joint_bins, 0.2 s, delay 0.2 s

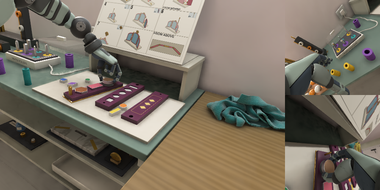R joints 126 8 22 67 70 -25 19, 589 -334 807, -10 -3 -99, 37 -93 0, 36, tips 13 15 104, 20 63 105, 5 64 105, -8 36 47. L joints 170 -16 -27 116 -32 -20 3, 485 242 932, 0 0 -100, -100 0 0, 81, tips 13 10 103, 18 -89 104, 3 -89 105, -11 -90 102. Torso joints 512. Base. Camera -48 -674 1096, 86 27 -43, 34 -94 9

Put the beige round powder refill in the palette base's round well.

127 128 128 129 127 129 129 66 128 128 128 128 128 128 128 128 128 128 128 128 128 128 128 128 128 128 128 255 128 128 128 128 128 128 128 128 128 128 128 128 128 128 128 128
